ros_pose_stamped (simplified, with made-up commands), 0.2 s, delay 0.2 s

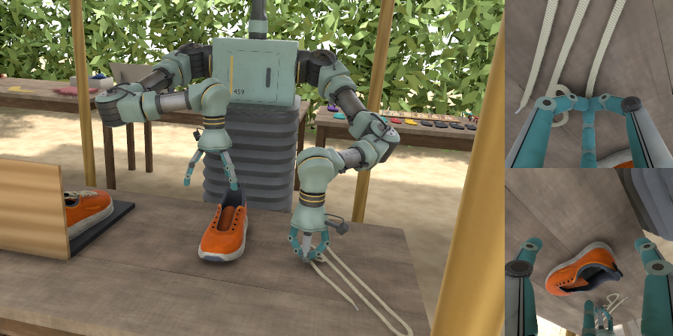R 372 -57 128, 6 7 -100, -31 95 5, 142, tips 0 -82 146, 71 41 147, -71 41 146. L 551 210 9, 1 0 -100, 99 -10 1, 0, tips 0 6 135, 6 -4 134, -5 -4 135. Base. Camera 1448 172 535, -94 -11 -32, -13 99 5
right_pose: {position: {x: 0.3717, y: -0.0571, z: 0.1275}, orientation: {x: -0.155, y: 0.987, z: 0.029, w: 0.034}}
right_gripper: {position: 0.1421}
right_thumb: {thumb_x: 0.0000, thumb_y: -0.0822, thumb_z: 0.1465}
right_index: {index_x: 0.0709, index_y: 0.0407, index_z: 0.1467}
right_middle: {middle_x: -0.0713, middle_y: 0.0413, middle_z: 0.1463}
left_pose: {position: {x: 0.5512, y: 0.2099, z: 0.0094}, orientation: {x: 0.742, y: 0.670, z: 0.004, w: 0.001}}
left_gripper: {position: 0.0000}
left_thumb: {thumb_x: 0.0000, thumb_y: 0.0058, thumb_z: 0.1347}
left_index: {index_x: 0.0057, index_y: -0.0042, index_z: 0.1344}
left_middle: {middle_x: -0.0054, middle_y: -0.0038, middle_z: 0.1352}
base: {forward: 0.0000, left: 0.0000, turn_left: 0.000}

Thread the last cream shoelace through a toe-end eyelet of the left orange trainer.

right_pose: {position: {x: 0.3720, y: -0.0575, z: 0.1273}, orientation: {x: -0.154, y: 0.987, z: 0.028, w: 0.033}}
right_thumb: {thumb_x: 0.0000, thumb_y: -0.0828, thumb_z: 0.1466}
right_index: {index_x: 0.0710, index_y: 0.0415, index_z: 0.1467}
right_middle: {middle_x: -0.0710, middle_y: 0.0416, middle_z: 0.1469}
left_pose: {position: {x: 0.4931, y: 0.1560, z: 0.0062}, orientation: {x: 0.742, y: 0.670, z: -0.003, w: 0.001}}
left_thumb: {thumb_x: 0.0000, thumb_y: 0.0058, thumb_z: 0.1307}
left_index: {index_x: 0.0037, index_y: -0.0022, index_z: 0.1304}
left_middle: {middle_x: -0.0044, middle_y: -0.0028, middle_z: 0.1302}
